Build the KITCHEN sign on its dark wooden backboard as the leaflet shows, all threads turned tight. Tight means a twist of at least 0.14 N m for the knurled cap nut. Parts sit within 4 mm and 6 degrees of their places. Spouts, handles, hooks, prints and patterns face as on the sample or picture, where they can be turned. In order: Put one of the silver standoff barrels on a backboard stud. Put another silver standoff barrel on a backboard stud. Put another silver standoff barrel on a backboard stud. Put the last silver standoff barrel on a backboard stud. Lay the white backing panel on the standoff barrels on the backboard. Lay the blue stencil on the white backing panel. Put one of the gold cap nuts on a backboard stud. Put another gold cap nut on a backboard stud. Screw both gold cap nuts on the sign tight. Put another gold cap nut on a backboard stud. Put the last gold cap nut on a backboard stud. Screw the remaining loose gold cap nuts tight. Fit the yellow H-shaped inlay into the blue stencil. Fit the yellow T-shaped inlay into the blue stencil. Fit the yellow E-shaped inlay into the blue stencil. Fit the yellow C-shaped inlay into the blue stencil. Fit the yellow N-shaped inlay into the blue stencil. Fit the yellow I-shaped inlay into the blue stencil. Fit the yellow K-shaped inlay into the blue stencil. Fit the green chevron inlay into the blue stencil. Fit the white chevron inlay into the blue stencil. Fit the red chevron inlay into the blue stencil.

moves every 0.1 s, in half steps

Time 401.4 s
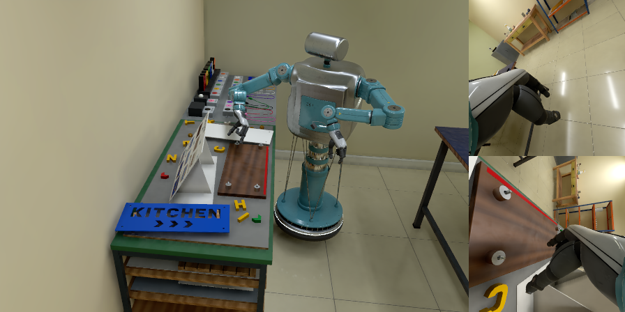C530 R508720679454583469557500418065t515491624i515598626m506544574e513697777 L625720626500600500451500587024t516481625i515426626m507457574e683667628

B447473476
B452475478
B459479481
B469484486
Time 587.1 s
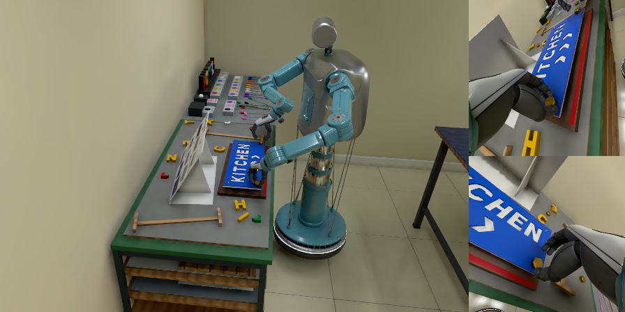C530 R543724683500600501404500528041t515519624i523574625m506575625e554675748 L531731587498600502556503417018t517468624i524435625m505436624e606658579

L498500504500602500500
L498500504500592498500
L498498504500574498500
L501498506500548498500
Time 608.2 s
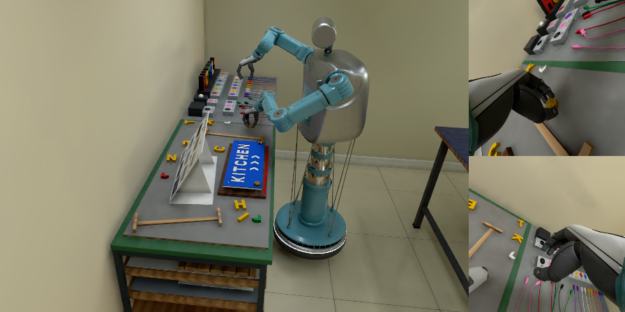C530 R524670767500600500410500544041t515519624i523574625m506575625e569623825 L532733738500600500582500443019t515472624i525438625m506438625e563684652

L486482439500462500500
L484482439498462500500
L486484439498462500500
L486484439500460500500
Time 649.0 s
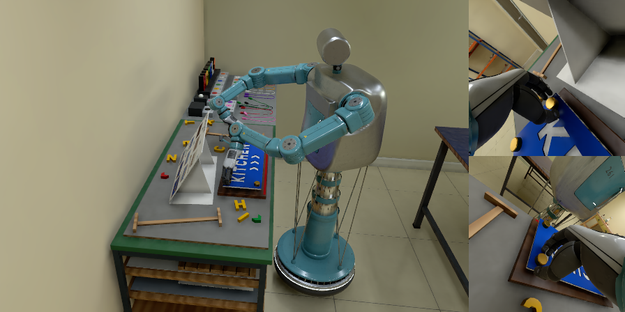C530 R511730688504600498595496468035t515521624i523571625m507571625e538658732 L499730591500600497526503596035t515478624i524428625m507428625e562679569

R498500500502444502500
R498498502502472502500
R500500502
hold
hold
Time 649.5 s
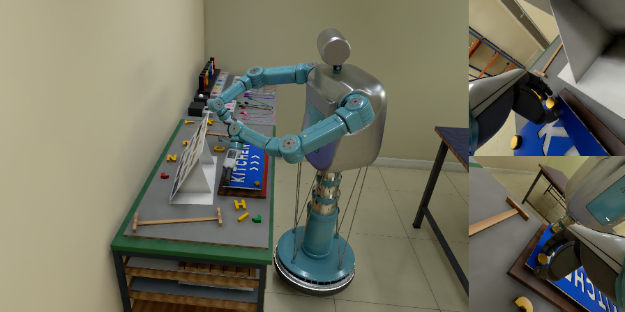C530 R510729688503600499599497486035t515521624i523571625m507571625e536657727 L499730591500600497526503597035t515478624i524428625m507428625e562679570

R500500500502506500500t500501500m500498500 L498500500500504502500t500497500i500501500m500502500
R500500500502512500500t500507500i500494500m500492500 L498500500500512502500t500492500i500507500m500508500
R500500500500530500500t500511500i500490500m500489500 L500502500500530500500t500494500i500506500m500505500e505496465
R500500500500552500500t500510500i500490500m500495500 L500500500500548500500t500495499i499502500m500502499
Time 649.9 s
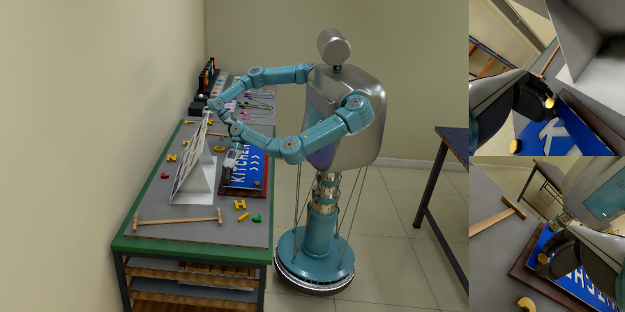C530 R511729688503600500597497476025t515527624i524567625m507566626e536657729 L499730591499600497536504593024t515473625i524433625m507434625e562679567

R500500502500580500500t500503500i500502500m500501499 L500500498502570500500t501490497i499504499m499504498
R500502502500600500500i500500499m500497498e544494580 L500500498502588500500t501486496i499505499m499506498
R500502502498608500500t501507498i499496499m500493498 L500500498500598500500t501485496i499506498
R500500500498610500500t501513496i499492498m499490497 L500500498500600500500e536476410
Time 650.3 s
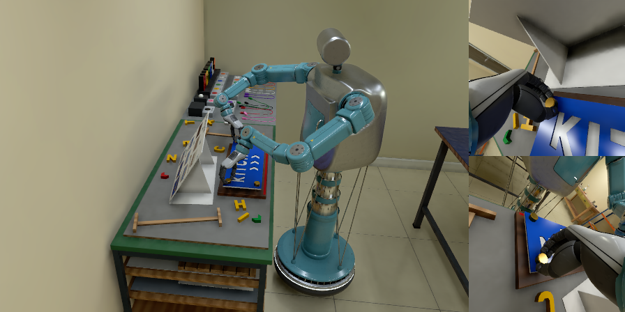C530 R511730688502600498562497422022t515529624i524566625m507565625e545657744 L499730592497600498581503558020t516471624i523435625m506435624e568677550

R500500500500612500500t501514496 L500500498500600500500m500506498
R500500502500608500500i499492498e563478570 L500500496502598500500i500505499
R500500500498592502500t501514496 L498500496502582500500
R498500500498574502500m500492498e533472533 L498500498502566500500t500487496
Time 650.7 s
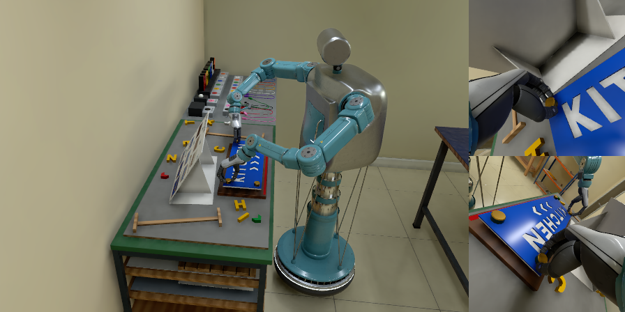C530 R511730688500600498492498400020t515529624i524564625m506563625e557653758 L499730591497600500600503494020t516470624i524435625m506435624e574672536

R498500500498566500500i499493498 L498500498500560500500
R500500500498560500500 L498500498502556500500
R500500500500554500500 L498500500502548500500e493464489
R500502500500550498500e509494507 L498500500500544500500
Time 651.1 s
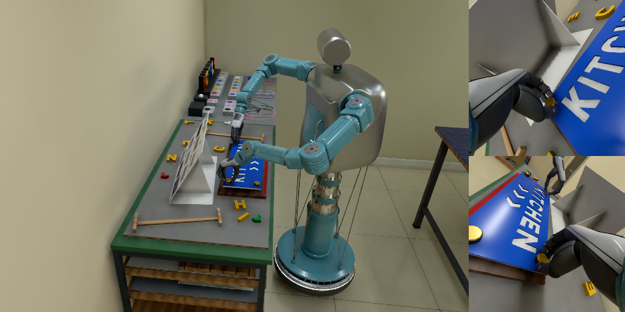C530 R511730689499600498451497413020t516529624i524564625m506563625e561649762 L499730591497600502590503456020t516470624i524436625m506435624e575666532

R500502498500550498500 L498500498500544500500
R500500498500552500500 L498500498500546500500
R500502500500560500500 L498500498500554500500
R500502500500568500500 L498500500500562500500
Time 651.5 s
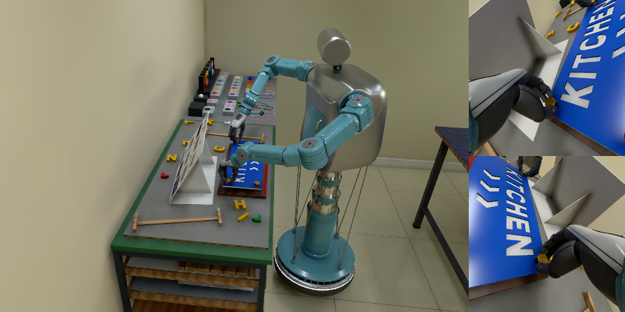C530 R511730688498600498422498437019t515529624i524564625m506563625e563652763 L499730591498600502570503428020t516470624i524435625m506435624e573663533

R498500498500576502500 L496500500500568500500
R498500498500590502500e469532471 L496502500500580500500
R498502498500602500500 L498502500500590500500
R496502498500610500500 L498500502502582500500
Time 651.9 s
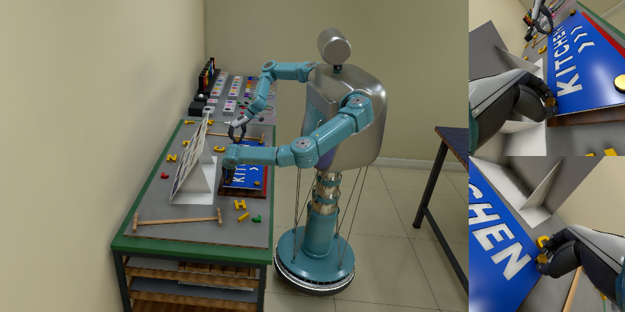C530 R511730688497600499400497495020t515529624i524564625m506562625e558659757 L499730591499600503522503402020t517470624i524435625m506435624e566667544

R498500498500608500500e439546423 L498500502500564498500t498487496
R498500498500592502500 L500500502500536498500
R498500498502570500500
R498500498502540500500
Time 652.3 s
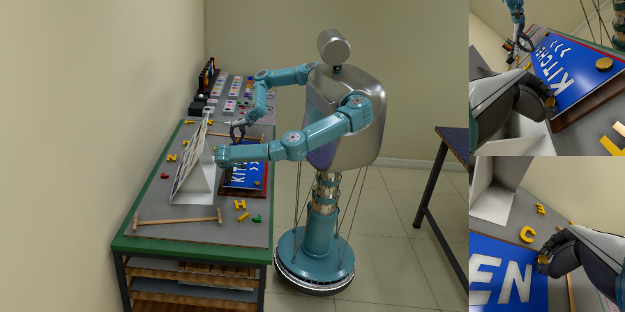C530 R511730688497600501418497556020t514528624i524563625m506562625e548667744 L499730591500600504492504400020t516470624i524435625m506435624e560666555

hold
Rt503516495i499495499m500494497
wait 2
R498500500500500500500
hold
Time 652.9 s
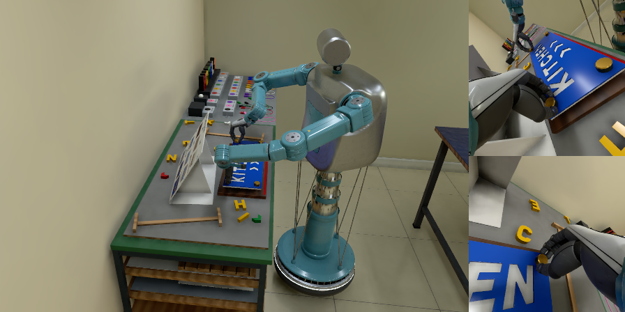C530 R511730688496600501421496562020t514529624i524563625m506563625e547668742 L499730591501600503492503400020t516470624i524435625m506435624e560666555

R498500500
hold
R498500500500498498500t502510498i499497499m500496499 Lt499492498i499503499m500504499
R498500500502494498500t500502500i500499500m500499500 L500500502500494500500t500499500i500501500m500501500
R496500500502482498500t500499500i500501500m500501500 L500500502500484500500t500501500i500499500m500499500
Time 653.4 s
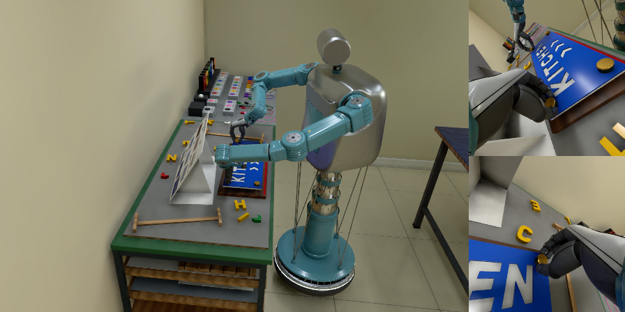C530 R511730688497600502419496559021t514527624i524564625m506563626e547668742 L499730591500600503495503400021t516472624i524435625m506435625e560666554

R498500500502462498500t500499500i500502500m500502500 L500500500500466500500t500501500i500498500m500498500
R498500500500440500500t500499500i500503500m500503500 L500502500500446500500t500501500i500497500m500497500
R500502500500418500500t500499500i500503500m500503500 L502502500500424500500t500502500i500497500m500497500
R500502502500406500500t500495500i500506500m500507500e550456568 L502500500500414500500t500505500i500495500m500496500e543482428
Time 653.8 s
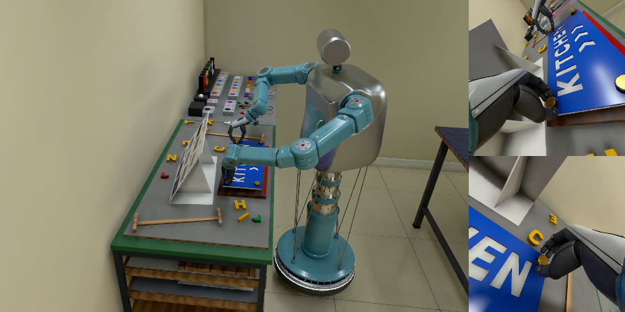C530 R511730688497600500401497516027t514525625i524567625m506567626e553664751 L499730591499600502538502408027t516474624i524432625m506432625e568668541

R500500504500410500500t500494500 L502498502500420500500m500496500
R500498502500420500500t501496500 L502498502502428500500t499504500
R500502502500426498500t501499500 L502502502502432500500e516490476
R500502502500426498500t501501500i500501500e520466522 L500500502502434500500
